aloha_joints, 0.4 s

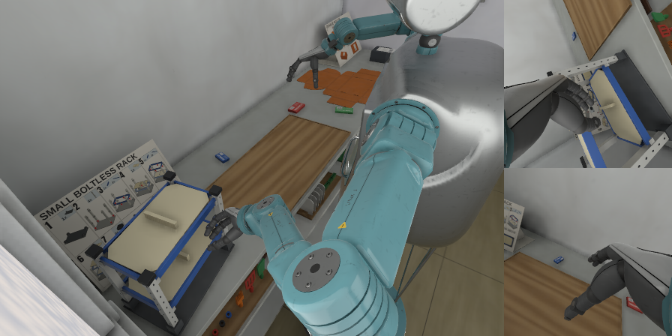R joints 57 91 -54 133 69 -50 67, 411 -301 354, 8 39 -92, 99 -15 2, 96, tips 15 -12 123, 21 106 124, 4 106 125. L joints 22 94 -59 139 -5 -45 21, 379 391 232, 55 57 -60, -60 78 19, 28, tips 15 -25 124, 21 -68 125, 5 -68 125. Torso joints 405. Base. Camera 53 701 835, 40 -65 -65, -88 -48 -6
[0.388, 1.642, -1.030, 2.423, -0.092, -0.784, 0.360, 0.29, 0.015, -0.025, 0.124, 0.021, -0.068, 0.125, 0.005, -0.068, 0.125, 0.993, 1.587, -0.937, 2.326, 1.201, -0.876, 1.169, 1.00, 0.015, -0.012, 0.123, 0.021, 0.106, 0.124, 0.004, 0.106, 0.125, 0.405, 0.000, 0.000, 0.000]

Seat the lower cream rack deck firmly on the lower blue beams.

[0.235, 1.450, -1.177, 2.120, -0.956, -0.807, 0.854, 0.29, 0.015, -0.025, 0.124, 0.021, -0.068, 0.125, 0.005, -0.068, 0.125, 0.993, 1.587, -0.937, 2.326, 1.201, -0.875, 1.169, 1.00, 0.015, -0.012, 0.123, 0.021, 0.106, 0.124, 0.004, 0.106, 0.125, 0.405, 0.000, 0.000, 0.000]
